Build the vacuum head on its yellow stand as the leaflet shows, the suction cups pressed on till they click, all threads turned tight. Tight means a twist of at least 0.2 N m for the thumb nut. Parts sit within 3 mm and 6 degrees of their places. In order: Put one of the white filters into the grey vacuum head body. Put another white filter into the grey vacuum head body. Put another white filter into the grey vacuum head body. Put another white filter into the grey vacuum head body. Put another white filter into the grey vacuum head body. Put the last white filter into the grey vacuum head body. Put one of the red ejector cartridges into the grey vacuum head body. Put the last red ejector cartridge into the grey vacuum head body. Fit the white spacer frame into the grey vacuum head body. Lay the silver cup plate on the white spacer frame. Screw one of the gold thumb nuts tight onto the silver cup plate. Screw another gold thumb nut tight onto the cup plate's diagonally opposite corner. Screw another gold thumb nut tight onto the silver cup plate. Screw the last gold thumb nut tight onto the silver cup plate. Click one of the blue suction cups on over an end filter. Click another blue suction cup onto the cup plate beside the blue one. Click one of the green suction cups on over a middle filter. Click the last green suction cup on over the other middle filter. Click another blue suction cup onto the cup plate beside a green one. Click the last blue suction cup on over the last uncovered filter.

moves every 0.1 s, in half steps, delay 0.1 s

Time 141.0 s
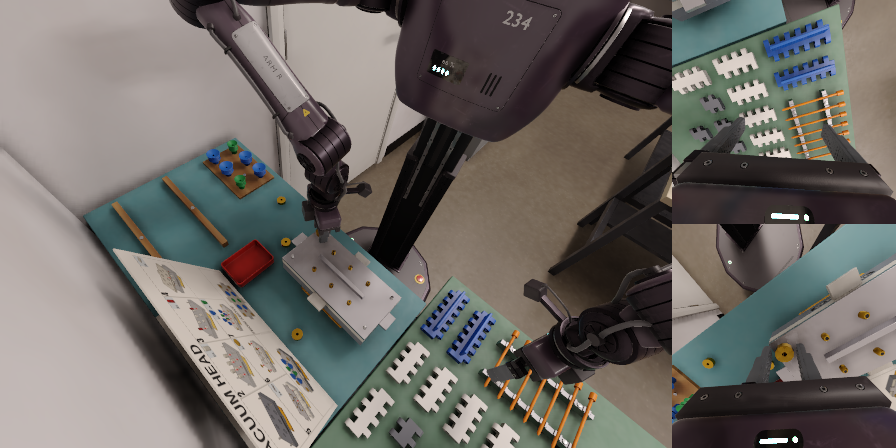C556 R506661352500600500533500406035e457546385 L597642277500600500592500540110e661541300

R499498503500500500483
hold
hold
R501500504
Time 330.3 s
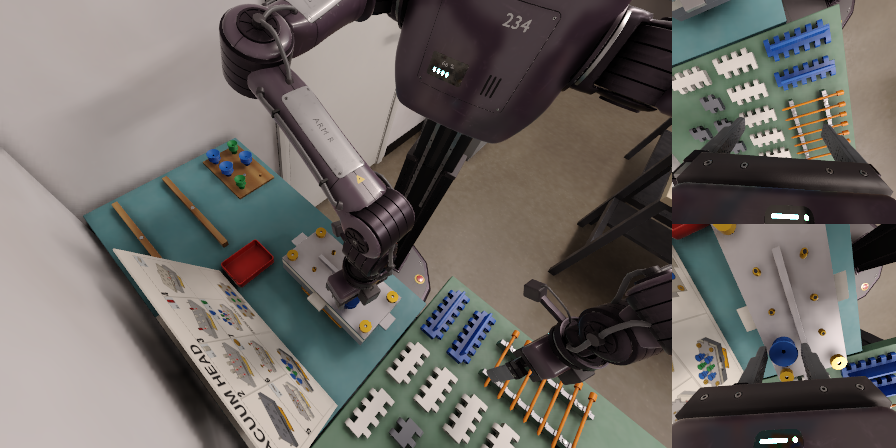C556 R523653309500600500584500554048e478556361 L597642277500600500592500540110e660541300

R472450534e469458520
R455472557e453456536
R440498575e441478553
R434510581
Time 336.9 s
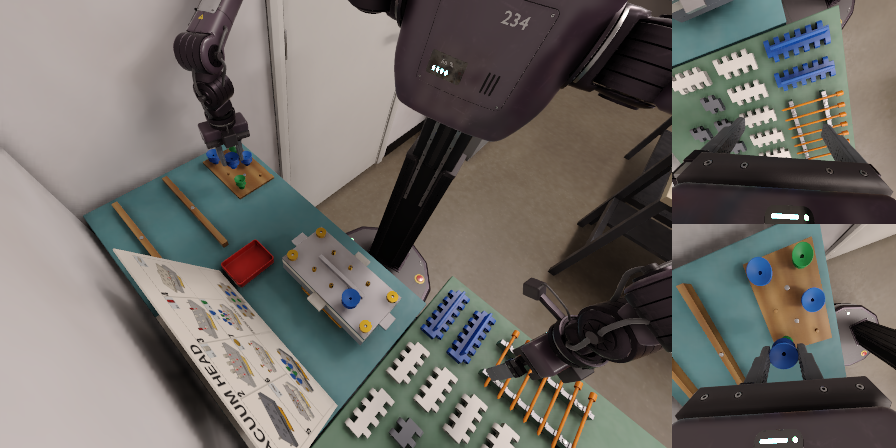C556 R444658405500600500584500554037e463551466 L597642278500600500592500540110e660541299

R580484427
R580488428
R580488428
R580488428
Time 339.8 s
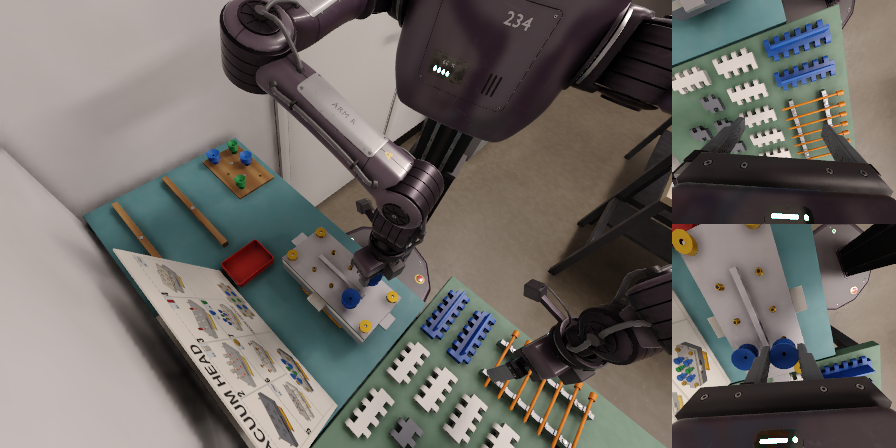C556 R535652320500600500584500554038e479554360 L597642277500600500592500540110e660540299

hold
hold
hold
hold
hold
R498498505
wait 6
R499500504
R499504504
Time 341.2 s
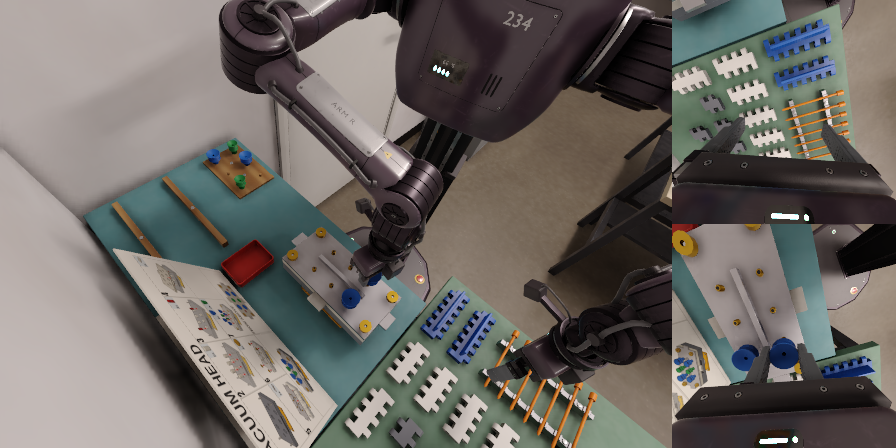C556 R535652320500600500584500554038e479554360 L597642277500600500592500540110e660540299

R498508505
R499508503
R499508503
R499508503
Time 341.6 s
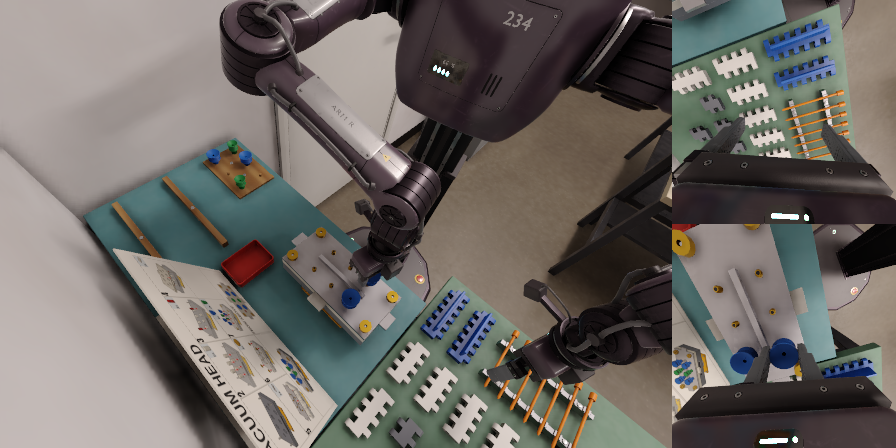C556 R534653320500600500584500554038e479556360 L597642277500600500592500540110e660540299

R499506503
R501506502
R499508503
R499508503e505500496
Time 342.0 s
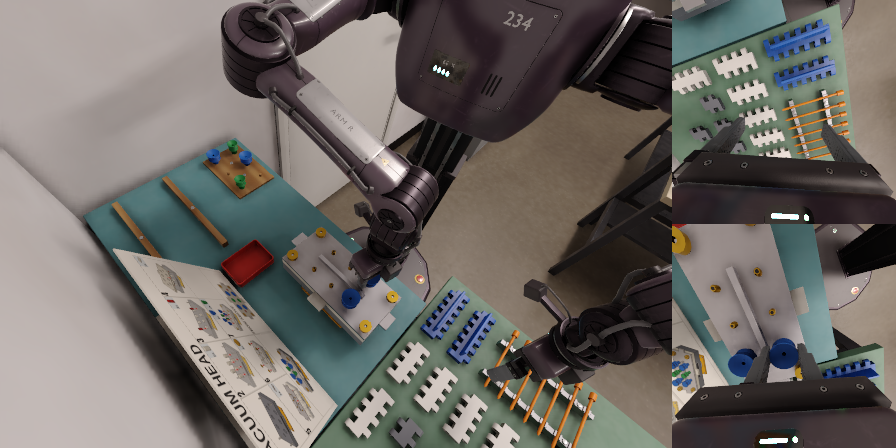C556 R534655320500600500584500554038e480557360 L597642277500600500592500540110e660540299

R499506504e503496497
hold
hold
hold
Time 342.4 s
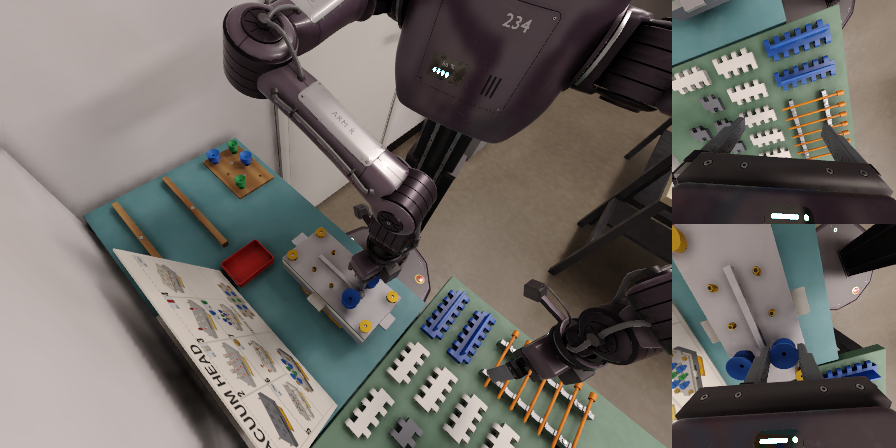C556 R534656320500600500584500554038e480556360 L597642277500600500592500540110e660541300

R499502503
R499506503
R499508503
R499512503
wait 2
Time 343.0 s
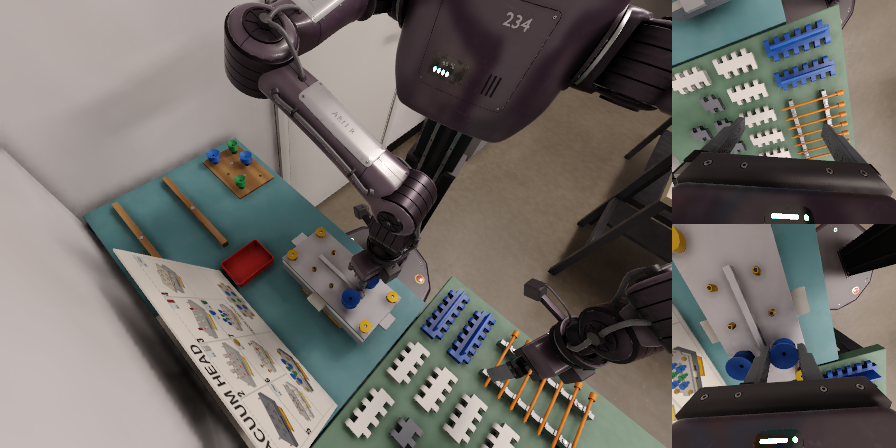C556 R534657320500600500584500554038e480556359 L597642277500600500592500540110e660541299

R499506504
R499500504
R499496504
R499494504
hold
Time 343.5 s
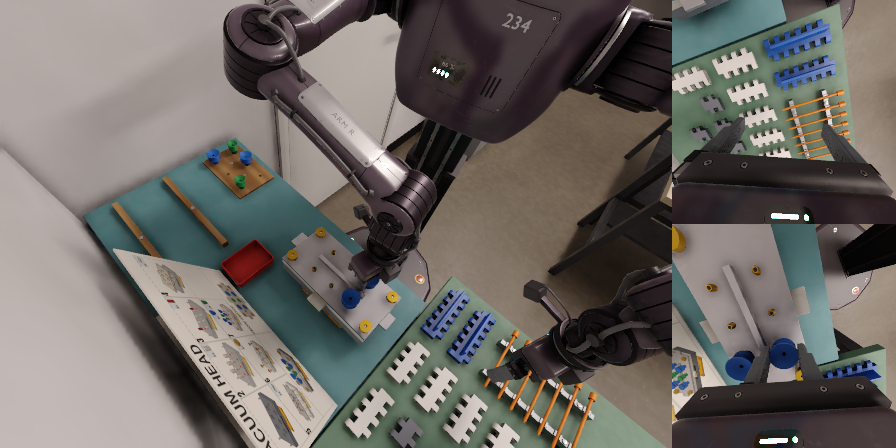C556 R534657320500600500584500554038e480556359 L597642277500600500592500540110e660541299

hold
R499498504
hold
hold
hold
R499498503
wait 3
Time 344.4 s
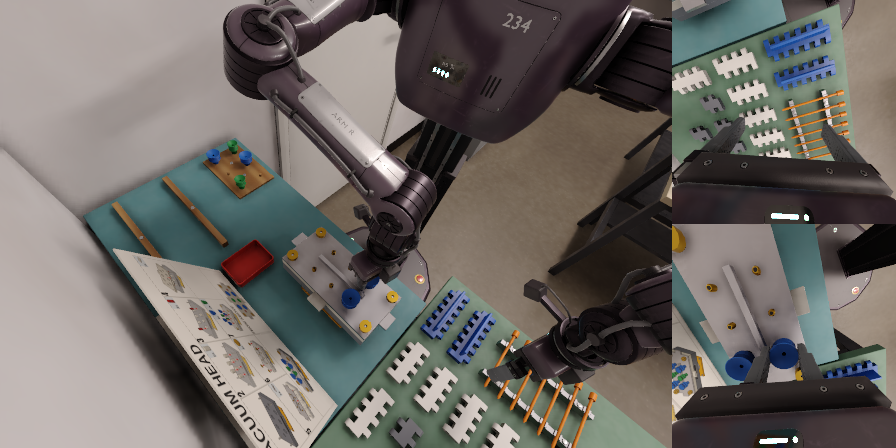C556 R534657320500600500584500554038e480556359 L597642277500600500592500540110e660541300

R499498503500500500510
hold
hold
hold
R499496504
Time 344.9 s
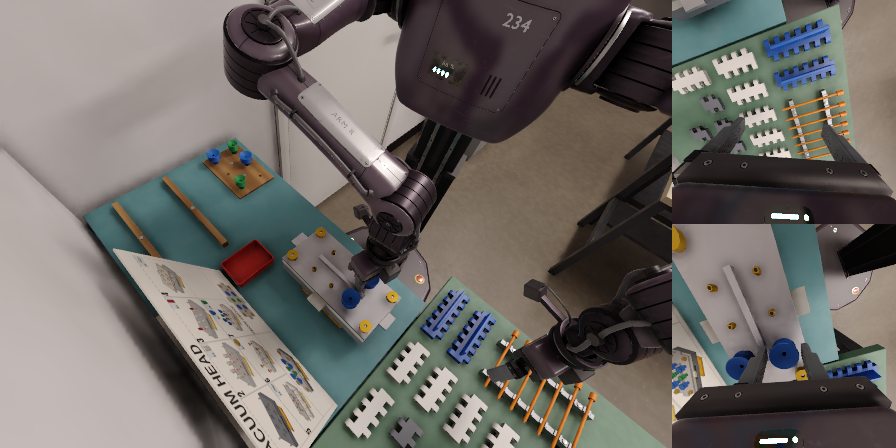C556 R534657320500600500584500554048e480556359 L597642277500600500592500540110e660541299

R499482504
R496466506500500500496
R483454519
R466454536
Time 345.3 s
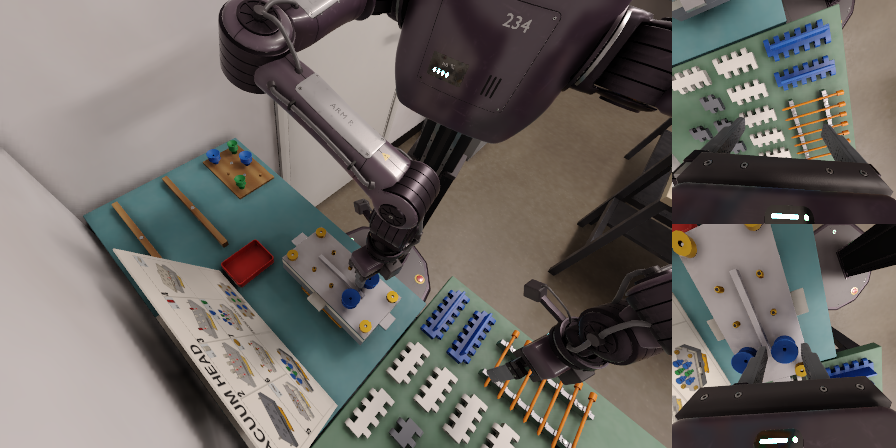C556 R534652321500600500584500554048e479554360 L597642277500600500592500540110e660541299

R445474554
R430500570e437490561
R423512575e440496569
R422514573e442498576
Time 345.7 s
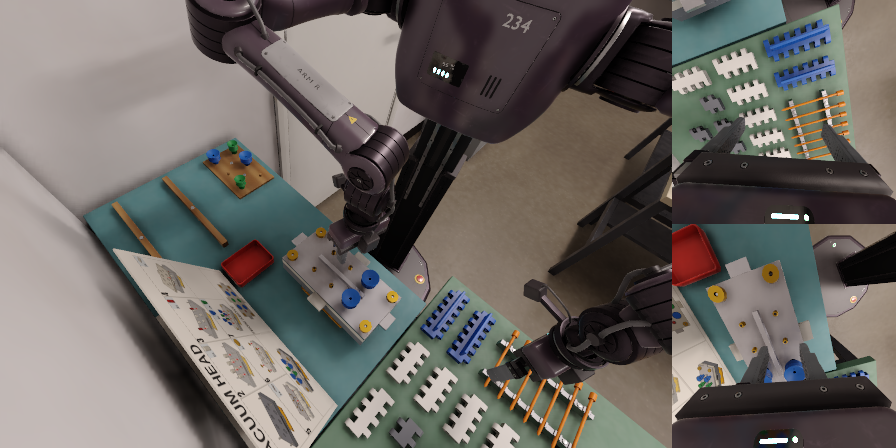C556 R521648333500600500584500554044e467550370 L597642277500600500592500540110e660541299

R425514574e445498584
R425514574e450498590
R425514574e457496594
R423514575
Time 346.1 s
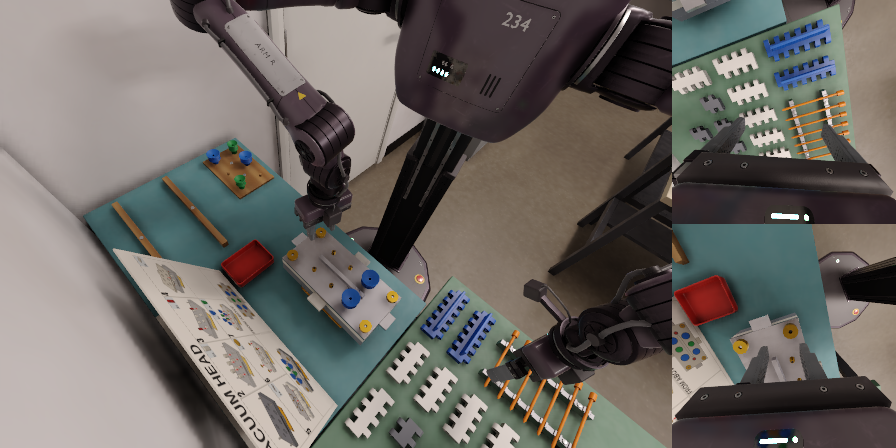C556 R504651348500600500584500554044e455550389 L597642277500600500592500540110e660541300

R424514572
R425514574
R425514574
R424514572
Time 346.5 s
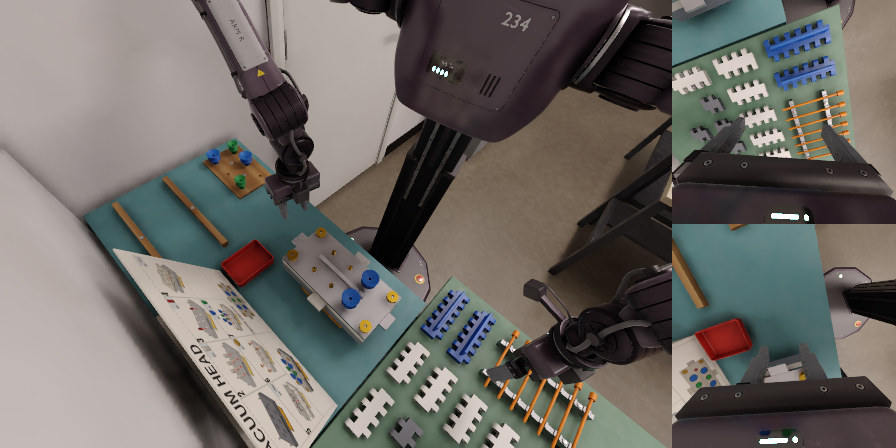C556 R487654364501600500584500554044e448550413 L597642277500600500592500540110e660541300

R424512572
R425512574
R425514574
R425514574
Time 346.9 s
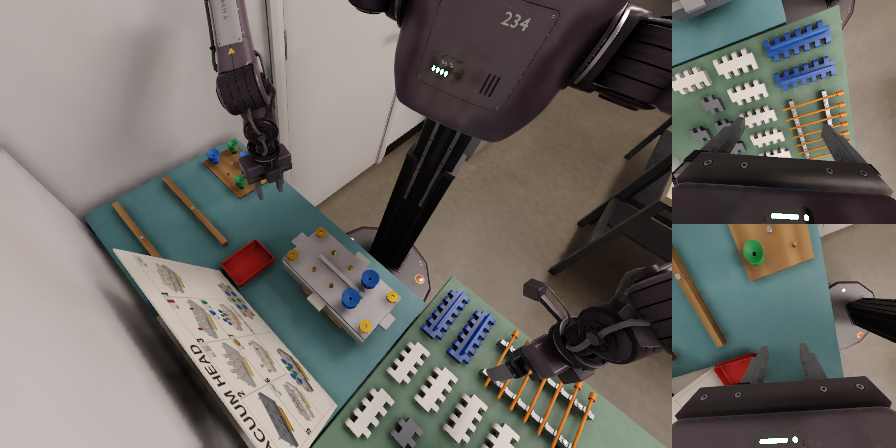C556 R470657380501600500584500554044e450550439 L597642277500600500592500540110e660541299

R425514574
R427514569
R432514565
R442518557
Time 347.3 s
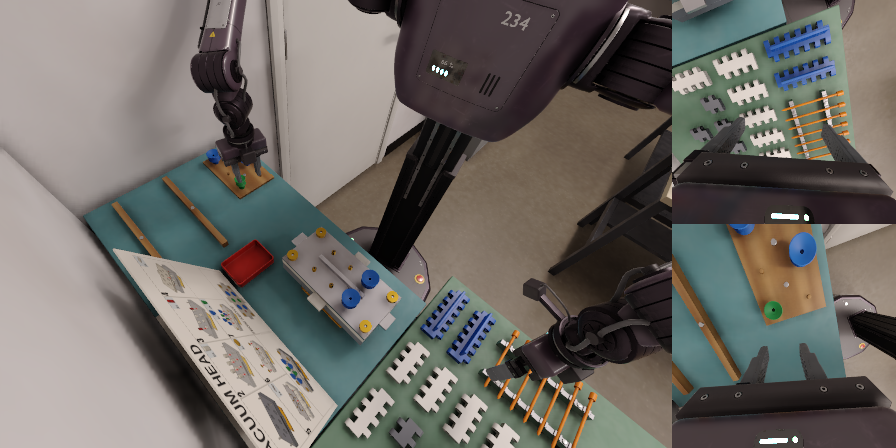C556 R454661396501600500584500554044e457551457 L597642277500600500592500540110e660541299

R459526540
R477532523
R491526510
R499516503
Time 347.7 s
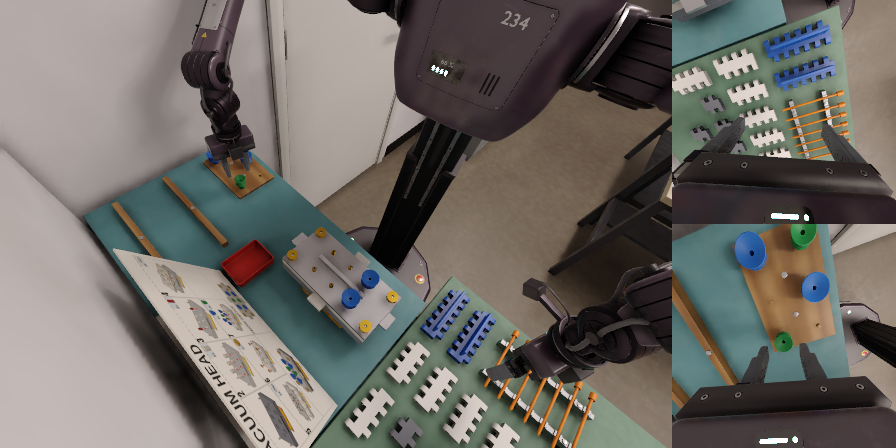C556 R445667403501600500584499554044e459551461 L597642277500600500592500540110e660541299

R503508501
hold
R503498501
hold
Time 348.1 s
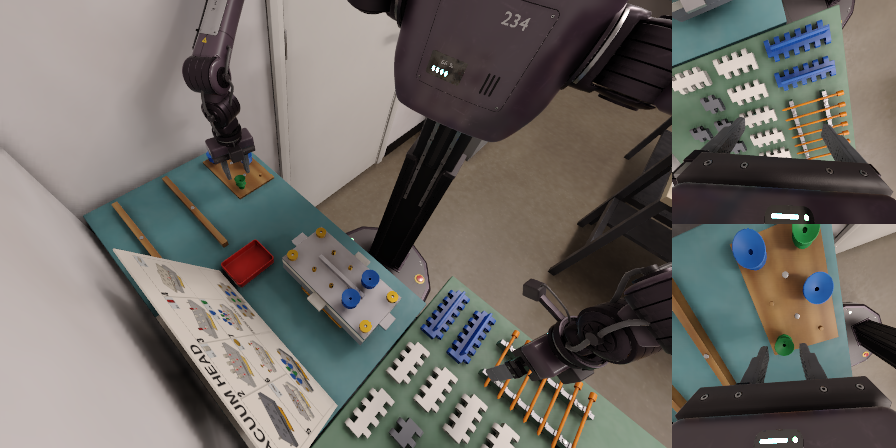C556 R445669403500600500584500554044e459551459 L597642277500600500592500540110e660541299

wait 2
R504498499
R504498499
R504498499
hold
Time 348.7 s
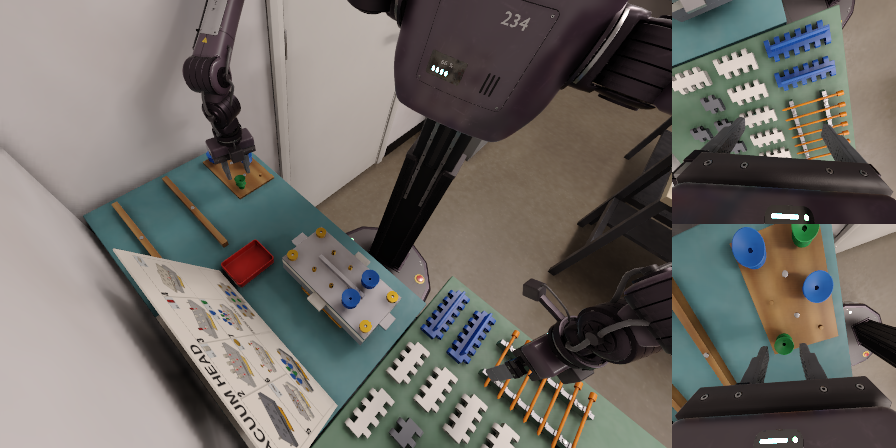C556 R446669403500600500584500554044e458551459 L597642277500600500592500540110e660541299

hold
hold
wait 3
R501508502
R501520502
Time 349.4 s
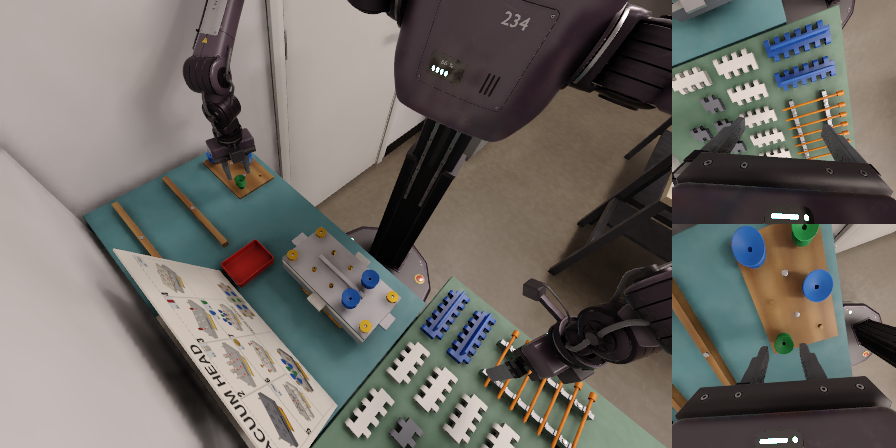C556 R446669403500600500584500554044e458551459 L597642277500600500592500540110e660541299

R501530502
R501534502
R503526501
R503516501
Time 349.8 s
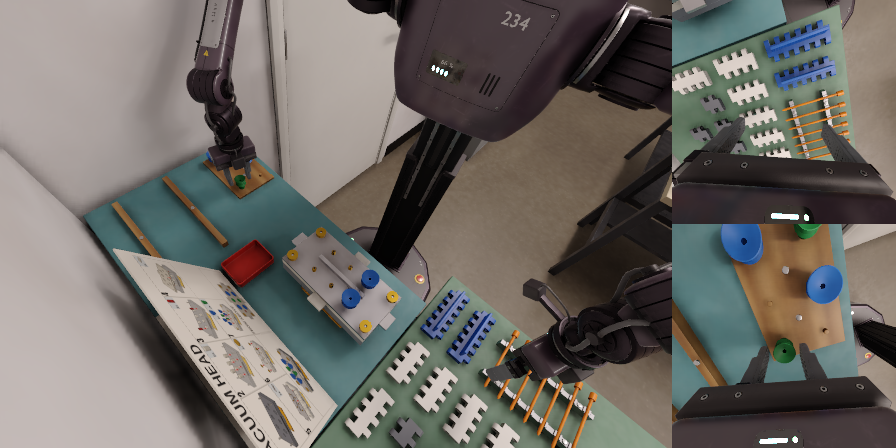C556 R446676403500600500584499554044e456553454 L597642277500600500592500540110e660541299

hold
hold
hold
R501498502498500501460
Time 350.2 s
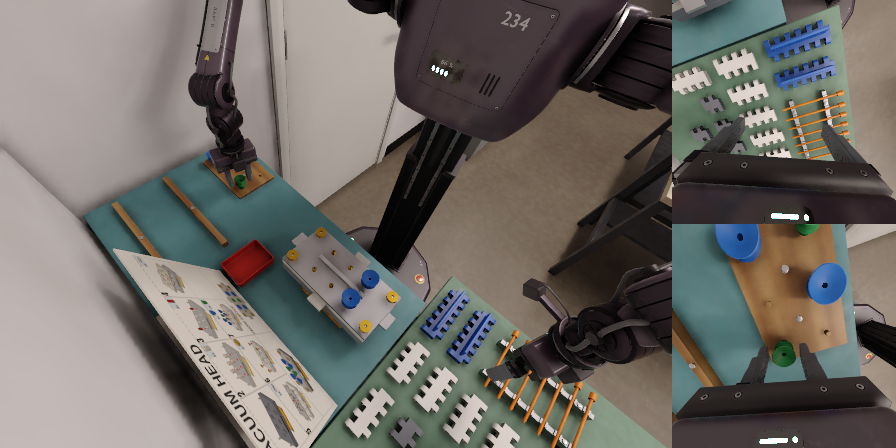C556 R446677403500600500584500554044e455553453 L597642277500600500592500540110e660541299

R501498502498500501460
R503500501500500500460
R503500501500500500462
hold
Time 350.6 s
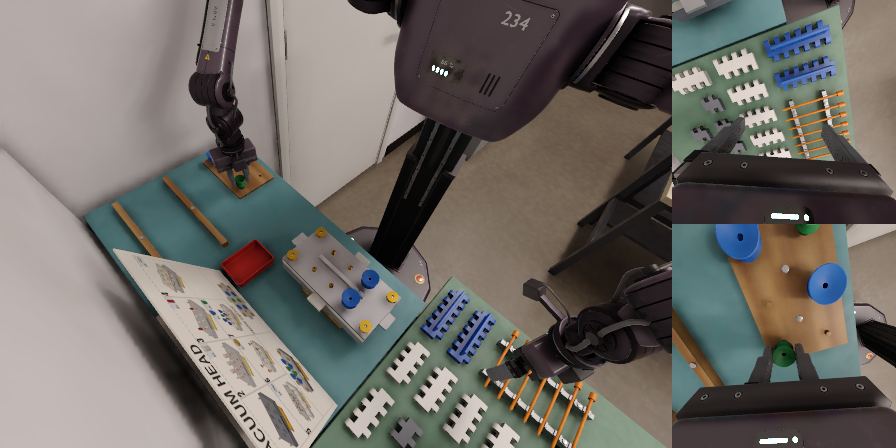C556 R446677403500600499584500554030e456553454 L597642277500600500592500540110e660541299

hold
R503492501
R503482501
R506462494
R517442481
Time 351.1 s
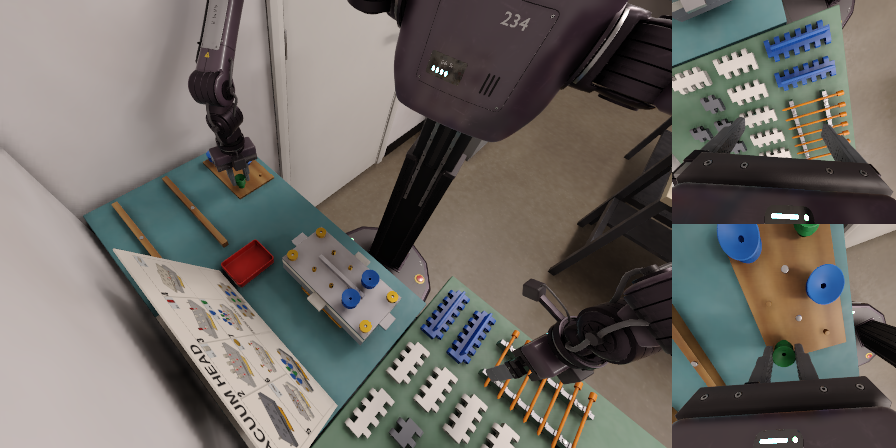C556 R446675403500600499584500554030e456552455 L597642277500600500592500540110e660541299

R532440465
R549452442
R561466427
R563476422
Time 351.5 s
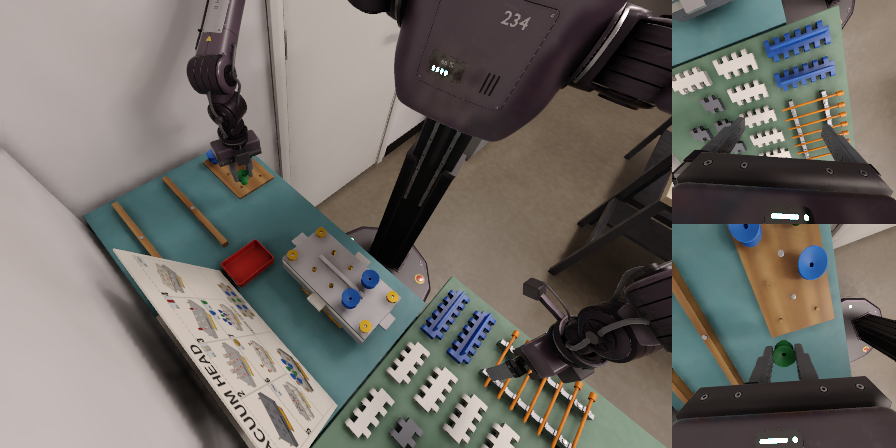C556 R452664395500600499584501554030e457551456 L597642278500600500592500540110e660541299

R563480422
R566480423
R566480423
R564480424
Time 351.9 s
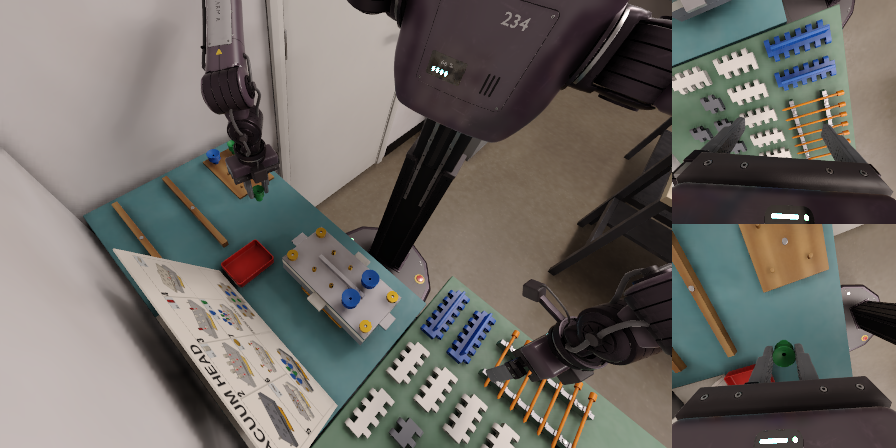C556 R466659377500600499584500554030e451553440 L597642277500600500592500540110e660541299

R566480423
R565480421
R563482422
R564482424
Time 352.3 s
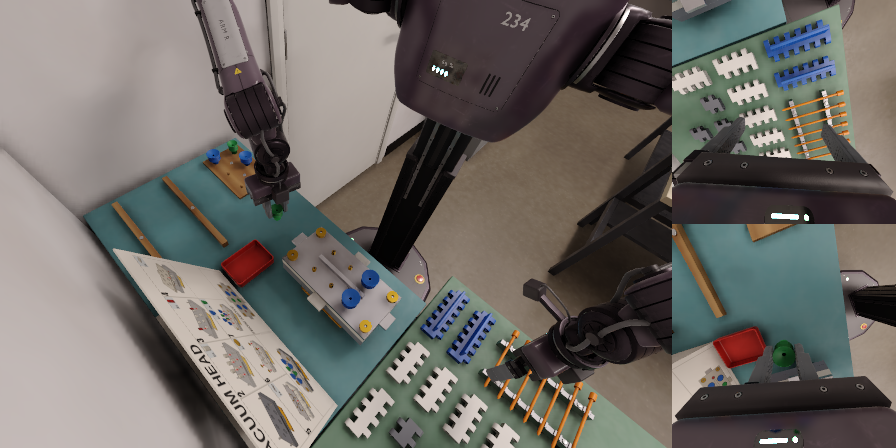C556 R480655360500600499584500554030e448554419 L597642277500600500592500540110e660541299

R564480424500500500500
R563480422e527498397
R563480422e535494398
R564480424e541478402
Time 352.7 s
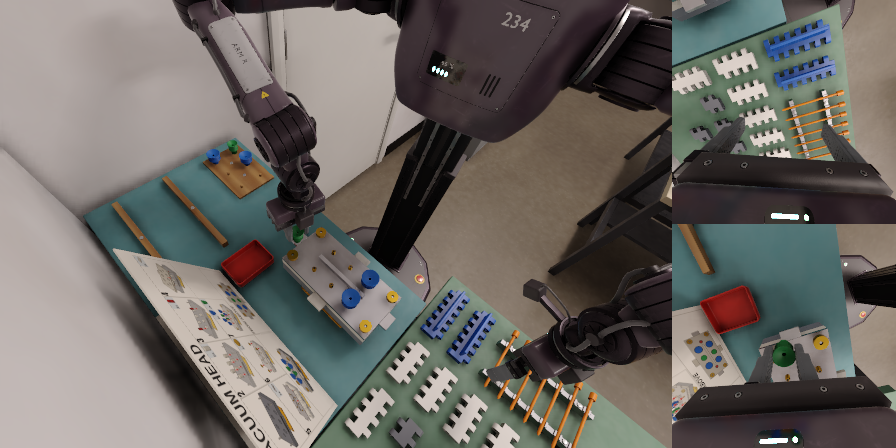C556 R494651342500600500584500554030e452555397 L597642277500600500592500540110e660541300

R559480428e548478408
R555482433e547484424
R548490444e548486432
R537498455e542484445
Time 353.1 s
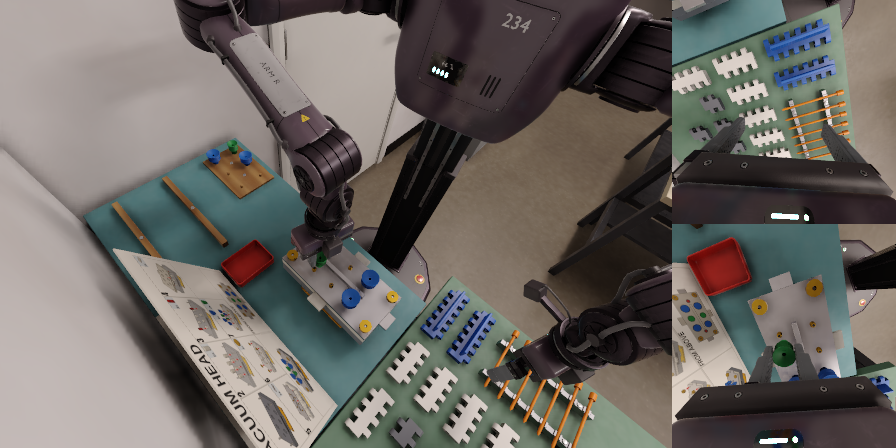C556 R508647326500600500584500554030e462551377 L597642277500600500592500540110e661541300

R523508470
R510516488
R504518499
R501518502
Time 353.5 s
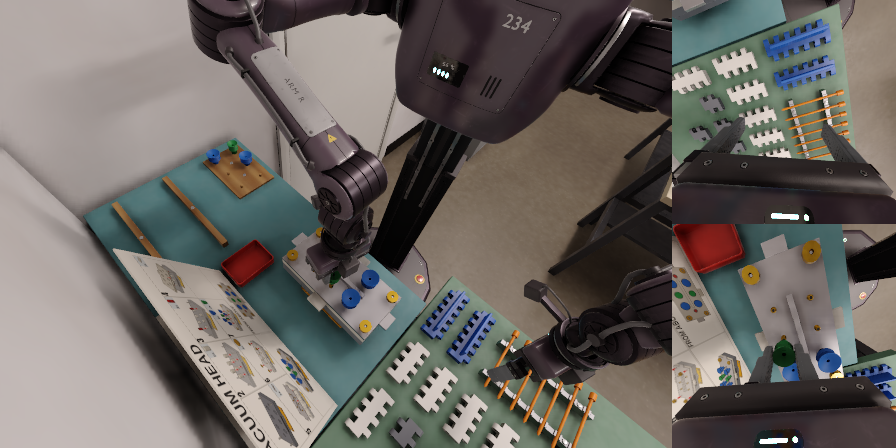C556 R513649318500600500584500554030e468550369 L598642277500600500592500540110e661541300

R499512503
hold
hold
hold
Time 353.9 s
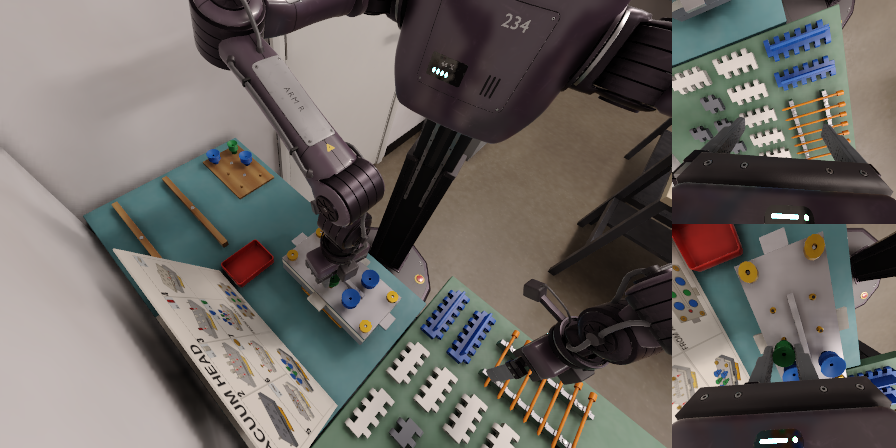C556 R513652318500600500584500554030e469552369 L597642277500600500592500540110e661541300

hold
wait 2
R498498505
hold
hold
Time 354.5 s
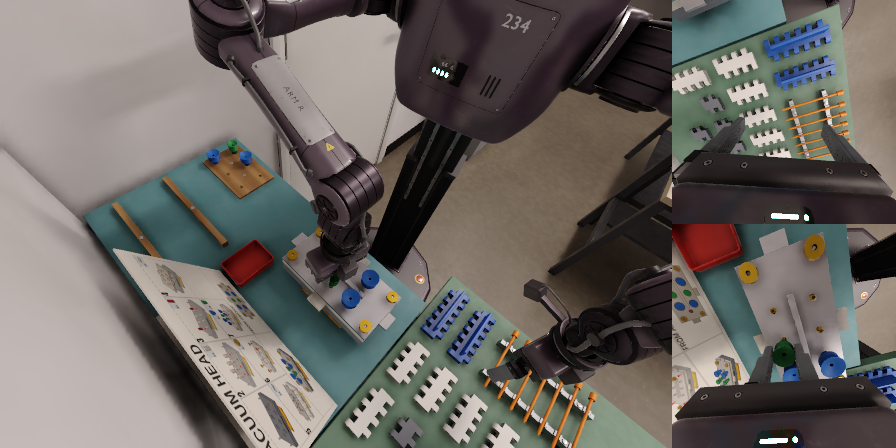C556 R513652318500600500584500554030e469552369 L597642277500600500592500540110e661541300

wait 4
R499500504
R499504504
R499508504
R499508503
R499508503
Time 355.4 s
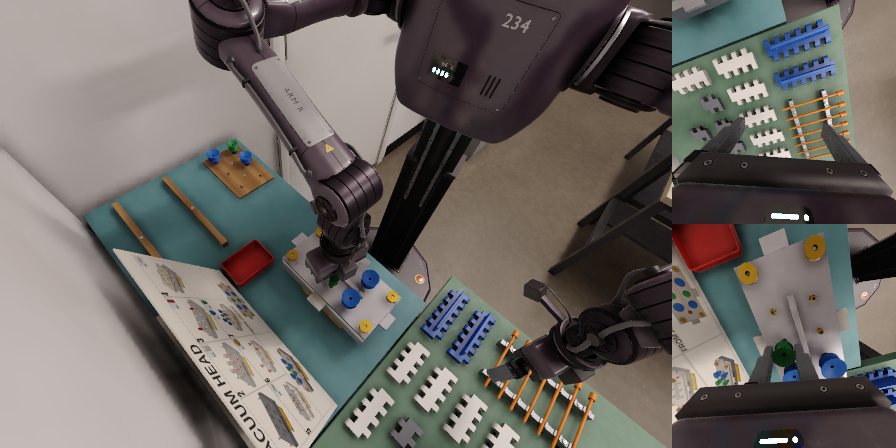C556 R513653318500600500584500554030e469552369 L597642277500600500592500540110e661541300

R501508502
R501508502
R499508504
R499508504
